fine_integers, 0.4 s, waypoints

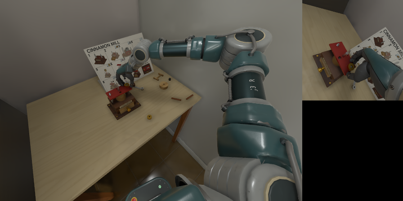R 594 -91 144, 0 0 -100, 68 74 0, 36, tips 15 21 125, 24 72 125, 7 72 125, -10 41 65, -22 40 58. Base. Camera 125 -34 554, 58 -25 -77, -40 -92 0
59439,-9148,14433,-11396,-29264,39,3553,1453,2140,12465,2353,7179,12489,656,7206,12492,-984,4061,6534,-2184,3980,5780,0,0,0

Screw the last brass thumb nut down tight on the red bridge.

59451,-9204,14426,-11408,-29266,56,4730,1455,1495,12417,2355,7852,12555,656,7856,12542,-990,4066,6544,-2091,3867,5986,0,-14,0
